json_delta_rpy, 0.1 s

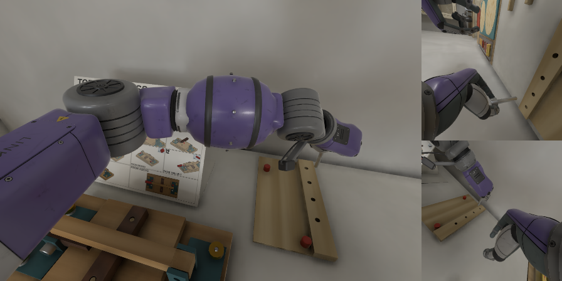R 440 -299 183, 0 0 -100, 97 26 0, 17, tips 15 24 125, 15 69 126, 6 43 74, -10 40 66. L 606 -157 152, 75 -5 -66, 7 100 1, 8, tips 16 -30 124, 15 -61 125, 6 -45 63, -10 -43 56. Base. Camera 179 22 443, 78 20 -59, 25 -97 0

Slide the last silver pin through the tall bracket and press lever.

{"left": {"grip": 0.00}, "base": {"forward": -4.5, "left": -4.4, "turn_left": 1.1}}
